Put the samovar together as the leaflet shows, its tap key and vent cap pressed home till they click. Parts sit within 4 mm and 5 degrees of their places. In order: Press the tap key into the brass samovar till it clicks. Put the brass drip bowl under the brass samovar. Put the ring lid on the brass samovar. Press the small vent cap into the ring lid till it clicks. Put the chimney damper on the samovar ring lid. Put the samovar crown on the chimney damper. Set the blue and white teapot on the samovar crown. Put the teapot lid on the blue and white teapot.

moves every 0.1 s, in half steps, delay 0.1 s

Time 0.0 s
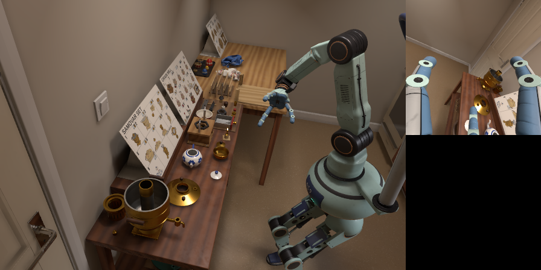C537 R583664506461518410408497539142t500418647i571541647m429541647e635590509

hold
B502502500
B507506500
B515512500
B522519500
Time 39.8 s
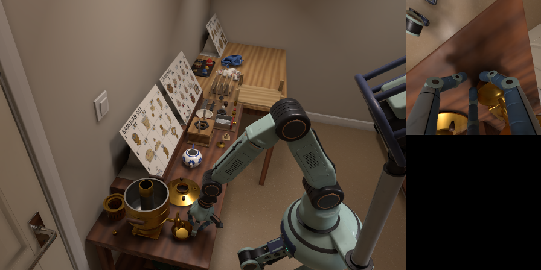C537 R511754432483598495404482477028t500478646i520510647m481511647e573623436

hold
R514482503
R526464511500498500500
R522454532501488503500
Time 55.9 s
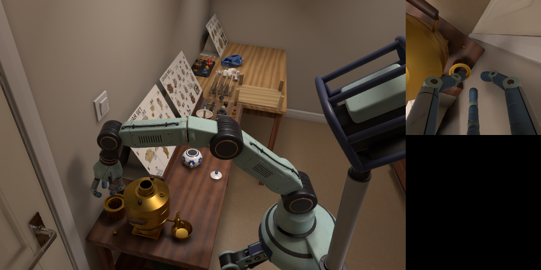C537 R427706431482598501405482524032t500476647i521512647m479512647e525644432

R488534489501536494500t500501500i500499500
R490534488501536494500
R492536489501536494500
R494538490501536494500
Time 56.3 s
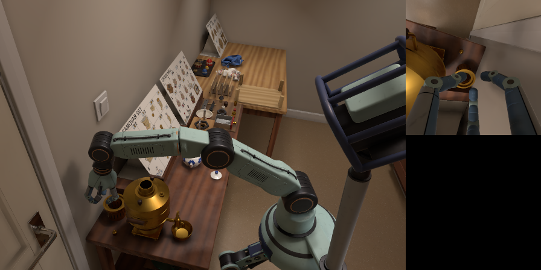C537 R425714429488599506414486550031t500477647i521512647m479512647e519653430

R497540492501536494500t500501500i498499500m502499500
R501544489499536493500t500501500i499500500m501499500
R506544489499536493500i498499500m502499500
R509550491500534496500i499500500m500499500
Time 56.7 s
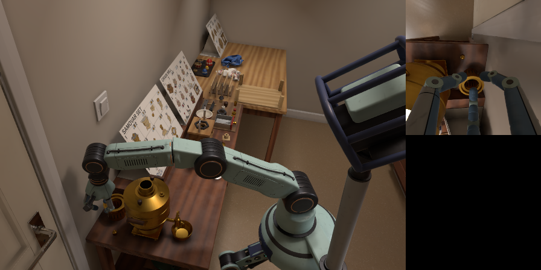C537 R425722427494599509428490569029t500478646i520511647m480511647e515661428

R514554491500532496500
R517560493500524496500
R517566493502516496500m501500500
R514564496501508498500
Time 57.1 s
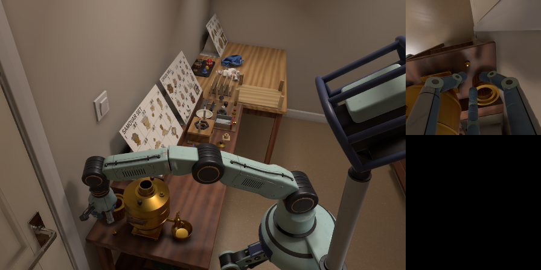C537 R428734425499599510444491582028t500478646i519511647m481511647e514663427

R513560498
R509548500
R504536500499500502500
R502520501
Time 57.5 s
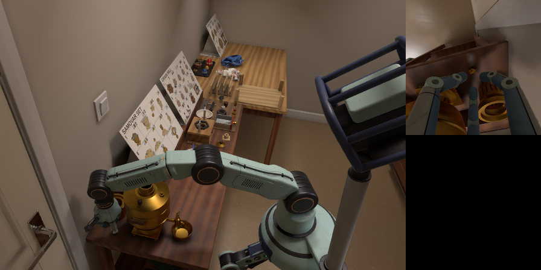C537 R430747425500599510446491584028t500478646i519511647m482511647e514663427

hold
R500500500
hold
hold
R501512503
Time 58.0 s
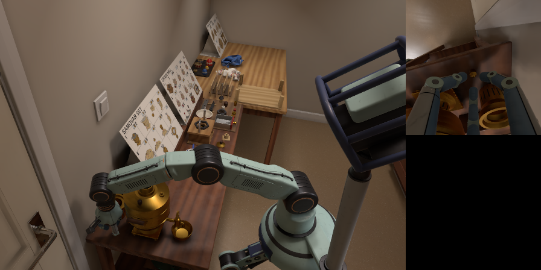C537 R430748425500599510446491584028t500478646i519511647m482511647e514663427

R502526505501500498500
R502530505
R500530504
R501526503
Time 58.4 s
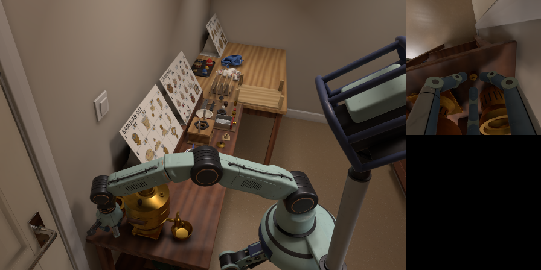C537 R431754426501599511446491584028t500478646i519511647m482511647e513666427

R501520503
R499512502
hold
R500500500
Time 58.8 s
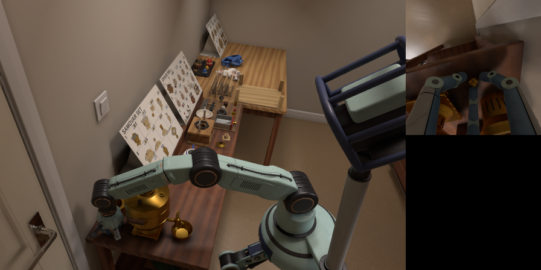C537 R431757427500599510446491584028t500478646i519511647m482511647e512667427

Rt500501500
Rt500505498i492496497m508496497
Rt500513494i483490491m517490491
Rt500502500i499499500m501499500
Rt500503500i497498499m503498499
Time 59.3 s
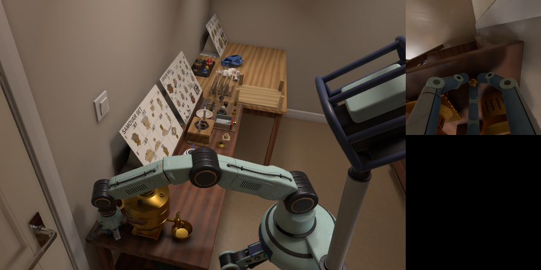C537 R431757427500599511446491584012t500484644i512507644m489507644e512667427

Rt500508497i491495495m509495495
Rt500511494i485492491m514491491
Rt500517491i479488486m520488486
Rt500519488i477486482m523486482
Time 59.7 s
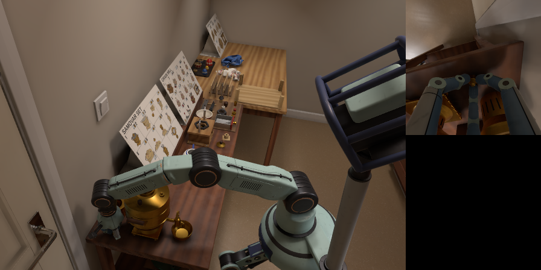C537 R431757427500599511446491584011t500485644i511507644m490506643e512667427

Rt500523486i473484478m527484478
Rt500523485i473484477
Ri475484479m524485480
hold
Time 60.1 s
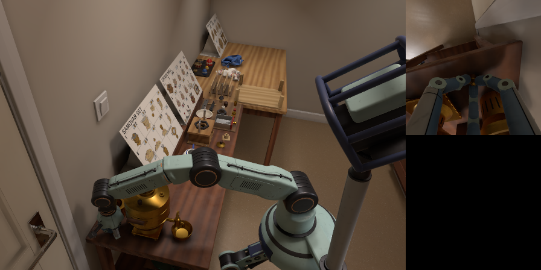C537 R431756427500599511446491584007t500486644i509507643m492505642e512667427

Ri475483479m525485479
hold
hold
R500486496
R499464493
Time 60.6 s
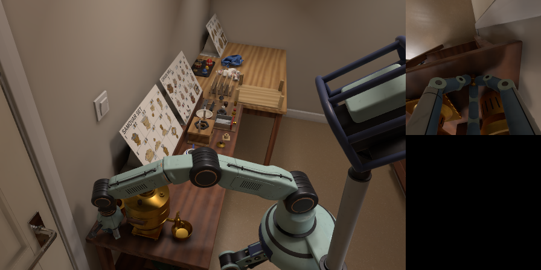C537 R431756427500599511446491584007t500486643i509507643m492506643e513666427

R498438487500498500500
R496418482500496500500i475482478m524483479
R494408477502488501500
R492404473505480503500
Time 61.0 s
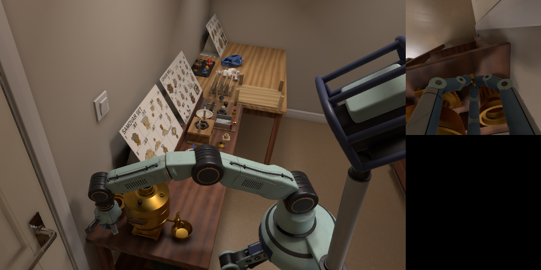C537 R430741423500599511444491582006t500487643i509506643m492506643e515661425

R499402472505476503500
R509402473505474503500
R526406480508472502500
R541406487508470502500
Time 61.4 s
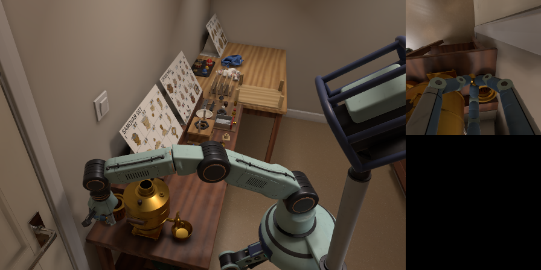C537 R432718417494599515428485568006t500487643i509506643m492506643e521651422

R555410495507470504500
R563416504507470504500
R571426510508470502500
R578434516508470502500
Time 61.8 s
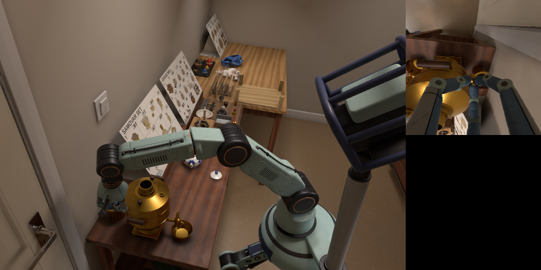C537 R443701418488598518416480551006t500487643i509506643m492506643e537632424

R585446522506470501500
R588458530506472501500t500521487i475482477m523482478
R590472540506476501500
R589488545505478503500
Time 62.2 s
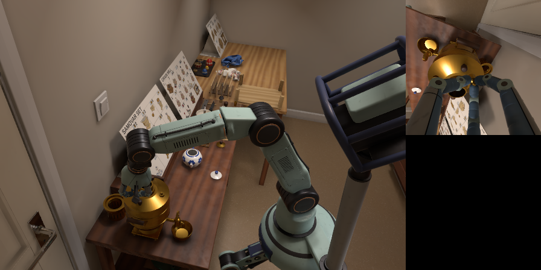C537 R464690425481596519407476528006t500487643i509506643m492506643e559617429

R578508541504484502500
R561526534
R536534521501498498500
R517534511
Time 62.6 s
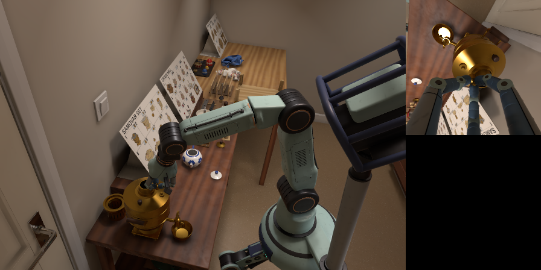C537 R477694432478596519406474521006t500487643i509506643m492506643e573611432

R507522504
hold
R500500500
hold
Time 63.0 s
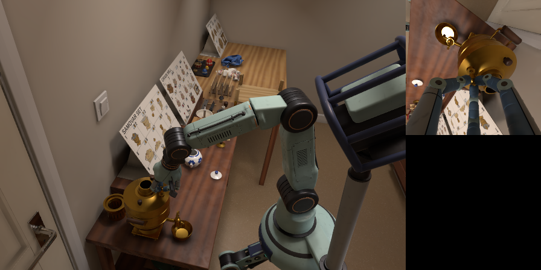C537 R478697432478596519405475520006t500487643i509506643m492506643e573611432

hold
R500502500498500504500
R501504503493500510500
R503504504490500515500
R503504504489502517500
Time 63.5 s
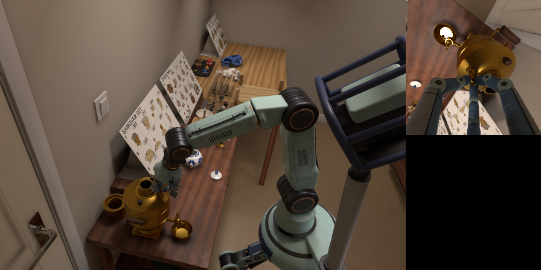C537 R478698433472595515407470522006t500487643i509506643m492506643e576610432

R503506504491502513500
R501508503495500509500
R500512500
R500514500499500502500i476481476m522481478
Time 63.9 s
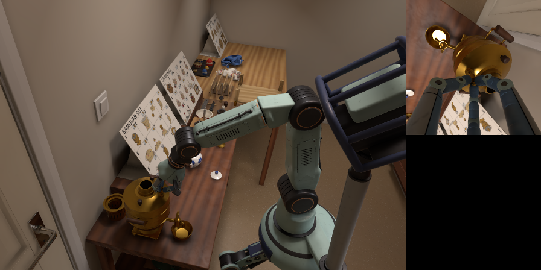C537 R478700433466593512410464524006t500487643i509506643m492506643e579610433

R500514500
R500514500
R500514500
R500516500
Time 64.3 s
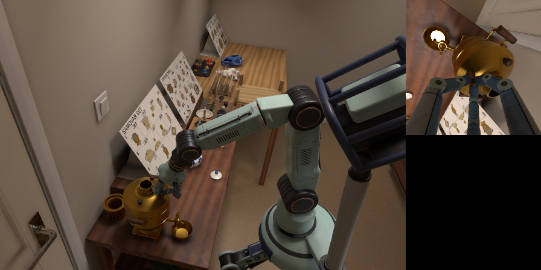C537 R478702433465593511410464524006t500487643i509506643m492506643e579610433

R500516500
hold
R499506502
R499496502
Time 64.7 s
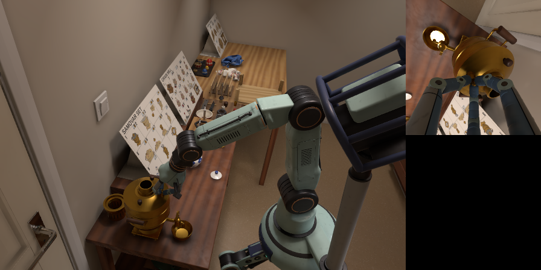C537 R478702433465593511410464524006t500487643i509506643m492506643e579610433

R500496500
R500496500
hold
hold
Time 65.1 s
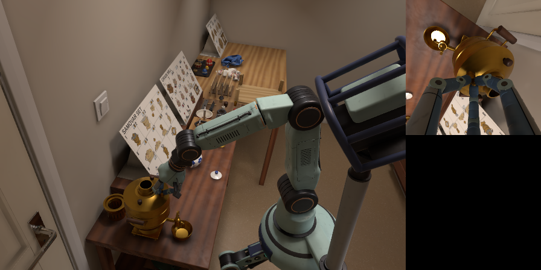C537 R478702433466593511410464524006t500487643i509506643m492506643e579610433

R500500500
R500502500t500517491i481486484m518486485
Rt500506497i493494495m506494495
Rt500499500i501500500m499500500
Rt500498500i502501500m498501500
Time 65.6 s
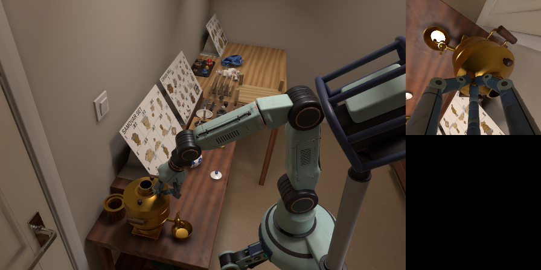C537 R478702433466593511410464524008t500485643i509506643m491506643e579610433

Rt500500499i501500500m499500500
Rt500499500i502501500m498501500
Rt500494501i507504501m492504501
Rt500489502i511505502m490505502
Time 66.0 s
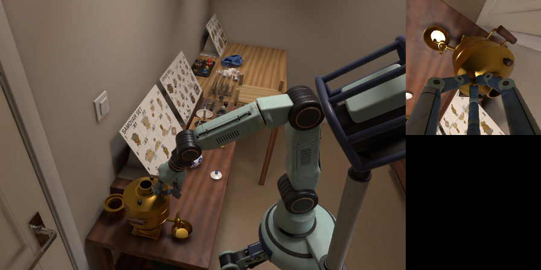C537 R478702433466593511410464524015t500483644i513508644m488508644e579610433

Rt500492502i509504502m491504502
Rt500497502m494503502
Rt500500501i502501501
Rt500500501i501501501
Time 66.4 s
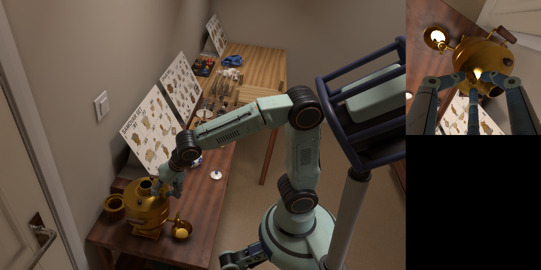C537 R478702433466593511410464524034t500475647i522513646m479513646e579610433

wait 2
R510480498
R521464502
R538470527501500498500
R552490556502500496500
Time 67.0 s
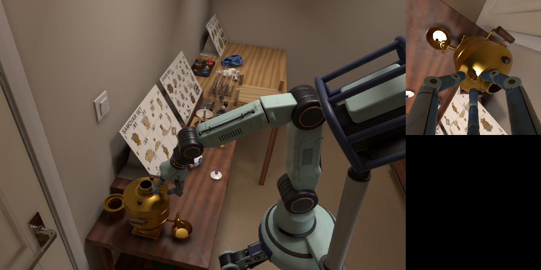C537 R483697435466593511410464524034t500475647i522513647m479513646e585609433

R556506579502500496500
R555518590503500495500
R553524598505500494500
R548526598505500494500
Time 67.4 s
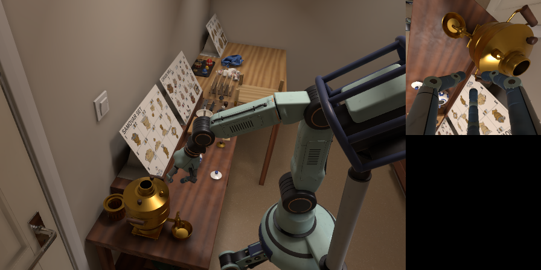C537 R494700454469594512409467523034t500475647i522513647m479513646e592608431

R549528600505500494500
R547532599506502492500t500501500i499499500m501499500
R546532598506502492500m500499500
R546532598506500492500
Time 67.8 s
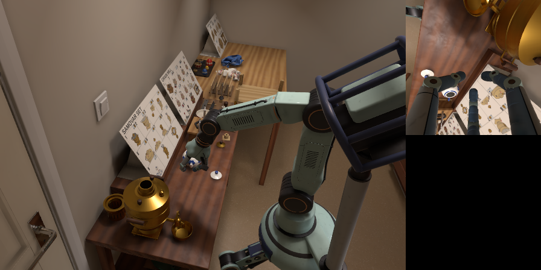C537 R505706475473595515407470522033t500476647i521512647m479512646e590608429

R547534599506500492500
R545534600506502492500
R545536600506502492500
R545536600506500492500
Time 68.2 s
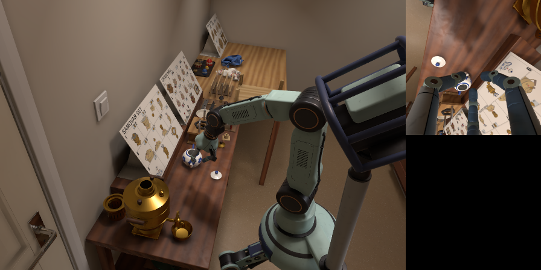C537 R513713494477596518406474521032t500476647i521512646m479512646e581609433

R544536597506500492500
R542538597506502492500t500501500i499499500m501500500
R542538601506502492500i499500500
R542540601506500492500
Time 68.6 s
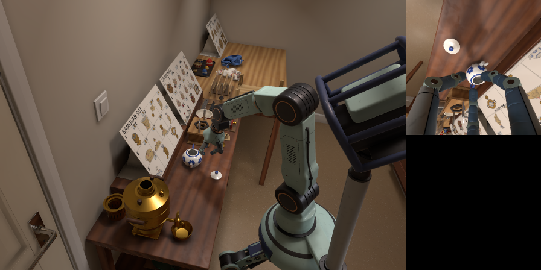C537 R522720515482596521405478521032t500476647i521512646m479512646e572612444

R541540598506500492500
R541540598506500492500
R539542597506500492500
R539544597505500494500
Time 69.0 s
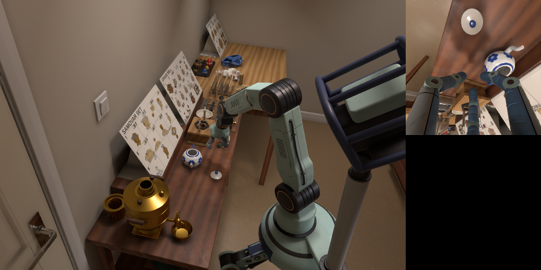C537 R533730539487596524404482520031t500477647i520512646m480512646e566617460

R538546595504502493500
R537546594504502493500
R533546587505500496500
R526544575
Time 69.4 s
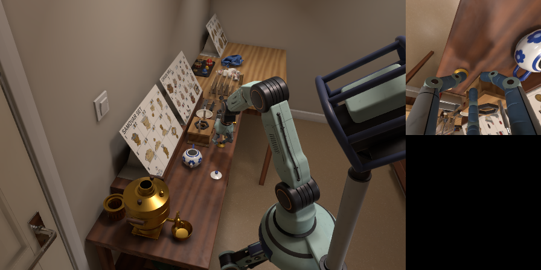C537 R541740559491596526403486520031t500477647i520512646m480512646e564625477

R519540555504500497500
R512532538
R503516520
hold
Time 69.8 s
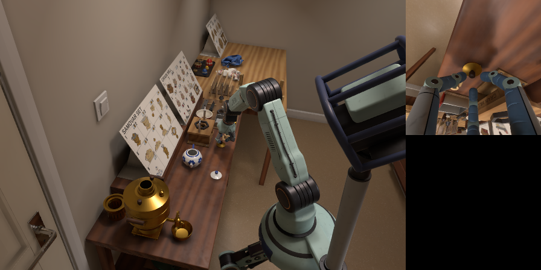C537 R543746567492596527403487520031t500477647i520512646m480512646e563630486

hold
hold
hold
R500518504499500502500
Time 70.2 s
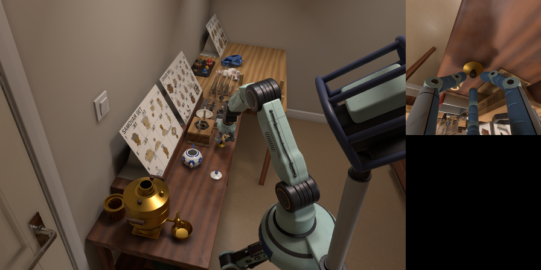C537 R543746568492596527403487520031t500477647i520512646m480512646e563630486

R498536508
R497538510
R498530508
R500516504
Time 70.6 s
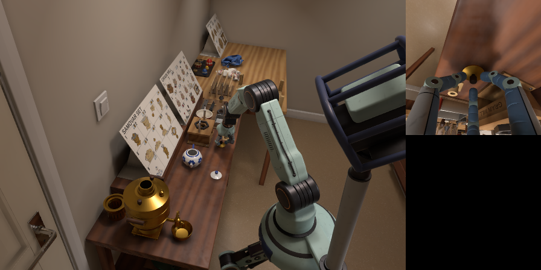C537 R543753569491596527403486520031t500477647i520512646m480512646e562634490

hold
hold
Rt500504498i495497498m505497498
Rt500513494i484490492m516491492
Rt500517492i479487488m521488488
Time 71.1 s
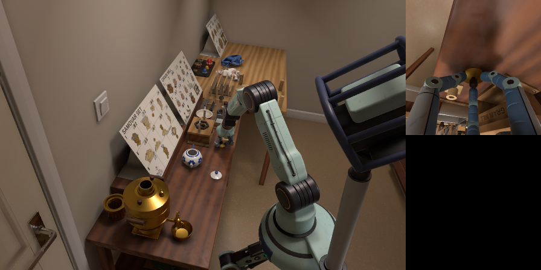C537 R543754570491596527403486520018t500482644i514509644m485508644e562635491

Rt500515493i482489489m518490489
Rt500511495i487492492m513493493
Rt500509497i489494494m511494495
Rt500516492i481489487m518489488
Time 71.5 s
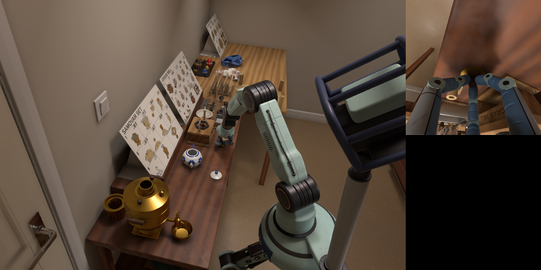C537 R543754570491596527403486520010t500486643i511506642m489506642e562635491

Rt500517490i479488485m520488485
Rt500519488i477486482m523487482
Rt500520487i477486481m524486481
Ri476485480
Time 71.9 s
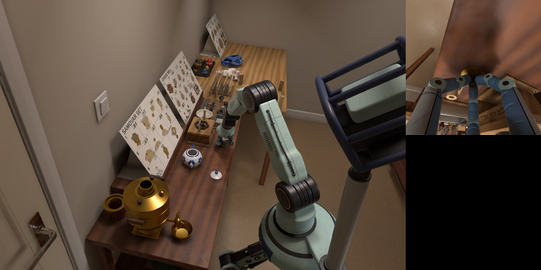C537 R543754570491596527403486520009t500486643i510506642m490506642e562635491

Rt500520487m524485480
hold
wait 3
R494486490500498500500
R489470478500496500500
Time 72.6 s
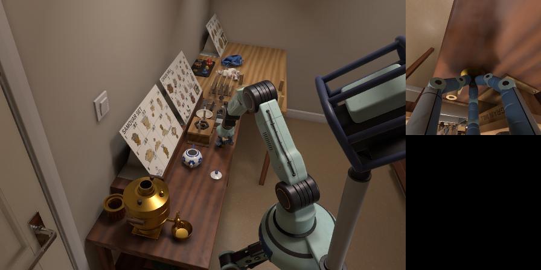C537 R542753569491596527403486519009t500487643i510506642m490506642e562634490

R484458467500494500500
R478454457500494500500
R468446445500492500500
R461444432500490500500
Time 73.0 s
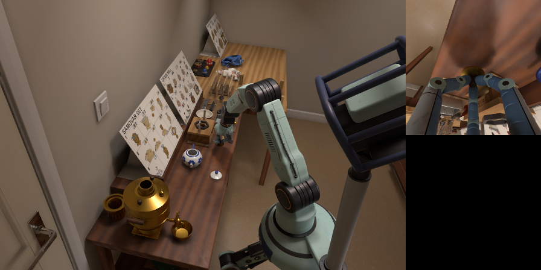C537 R537743560490596527402486514009t500487643i510506642m490506642e562627479

R457444423498488499500
R451446420498486499500
R451448420498486499500
R451448418498486499500
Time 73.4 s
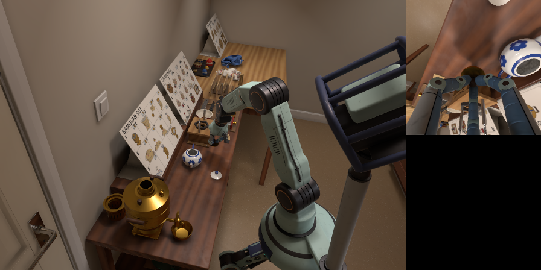C537 R528731542488596526401486504009t500487643i510506642m490506642e564619463

R451452418498484499500
R448454414498484499500
R449456417498484499500
R449456417498482499500
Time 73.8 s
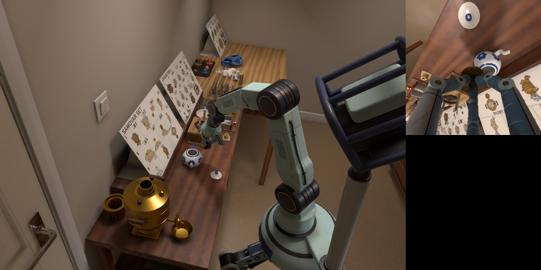C537 R517721524486596524401488493009t500487643i510506642m490506642e567614449

R447458416496482500500
R448458414496484500500
R448460414498484499500
R447460416498482499500
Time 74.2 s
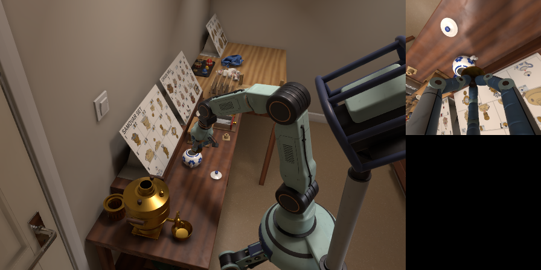C537 R506711505484596522403488481009t500487643i510506642m490506642e573611440

R445462415498482499500
R445462415498482499500
R444462412497482501500
R444462412497484501500
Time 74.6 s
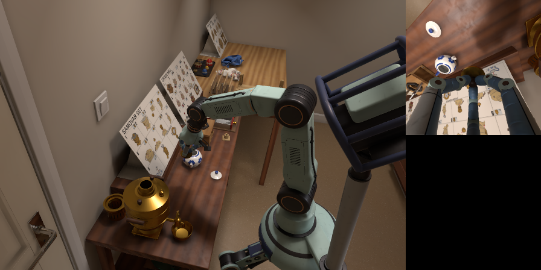C537 R494703487482597519406489468009t500487643i510506642m490506642e576610435

R446464413498484499500
R446468413496484498500
R444468412496484500500t500521487i476484480m524486481
R444468412497486501500
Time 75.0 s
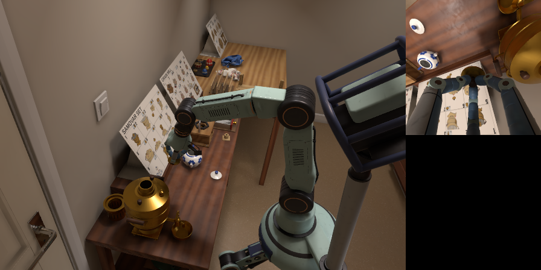C537 R483695467481597516410490458009t500487643i510506642m490506642e575611434

R449472417498488499500
R451476422498488499500
R451480425497488501500
R454484428497490501500
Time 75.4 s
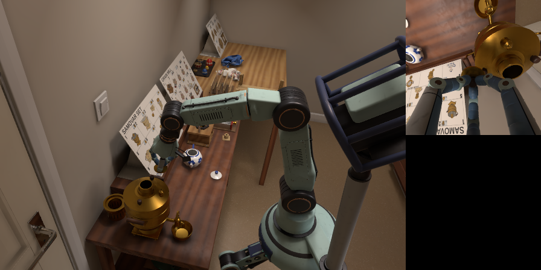C537 R471689448480597514415490449009t500487643i510506642m490506642e569612434

R459490436498494499500
R467496447500494500500
R474500459
R482504470
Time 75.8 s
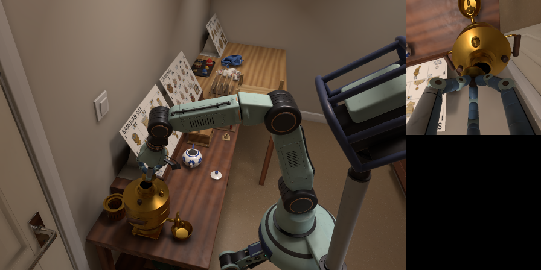C537 R465689438480597514416490446009t500487643i510506642m490506642e563615432

R490502484
R497500494497500501500
R500500500
hold
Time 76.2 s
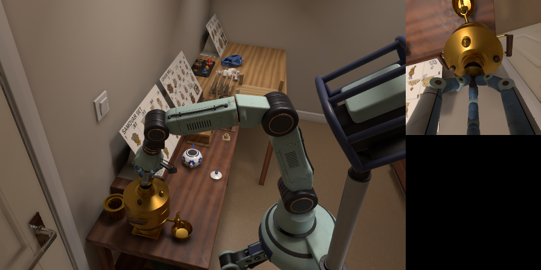C537 R463689436480597512416489447009t500487643i510506642m490506642e562615432

hold
hold
R502508501
R503518499
R503520499503500499500
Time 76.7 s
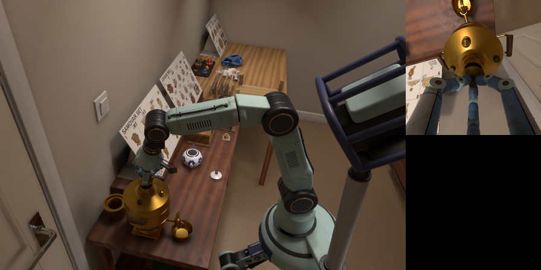C537 R464690436480597512416489447009t500487643i510506642m490506642e562615432

R500518500t500521486i477483480
R500512500500500500500
hold
hold
